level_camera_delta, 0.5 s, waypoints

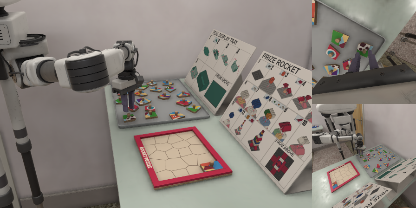R -116 470 1034, 0 100 -1, -62 0 -78, 24. Base. Camera 526, -1 41 91, 100 2 0

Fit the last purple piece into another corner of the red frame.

R499527500501499500500 B500500500
